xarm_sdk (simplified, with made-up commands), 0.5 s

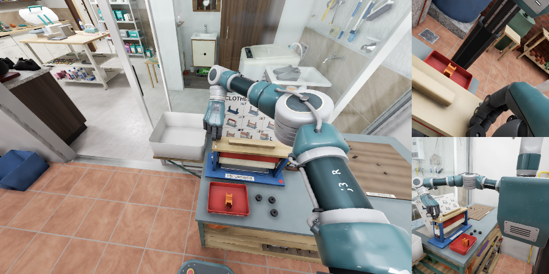R 559 25 200, 1 1 -100, -100 5 -1, 19, tips 15 28 124, 24 62 126, 6 63 125, -10 40 66, -22 40 59. Base. Camera 135 10 623, 69 10 -72, 14 -99 0
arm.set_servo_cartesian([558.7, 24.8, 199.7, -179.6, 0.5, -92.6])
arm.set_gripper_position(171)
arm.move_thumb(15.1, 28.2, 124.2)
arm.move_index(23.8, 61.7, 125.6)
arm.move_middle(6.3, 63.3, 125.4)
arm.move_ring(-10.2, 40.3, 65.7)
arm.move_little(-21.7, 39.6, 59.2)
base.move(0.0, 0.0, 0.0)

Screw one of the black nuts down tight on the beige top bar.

arm.set_servo_cartesian([559.3, 24.2, 200.8, -180.2, 0.6, -155.5])
arm.set_gripper_position(23)
arm.move_thumb(16.1, 42.2, 120.7)
arm.move_index(22.8, 56.2, 123.5)
arm.move_middle(5.9, 54.9, 122.4)
arm.move_ring(-10.1, 40.3, 60.0)
arm.move_little(-20.6, 40.1, 54.6)
base.move(0.1, 0.0, 0.0)
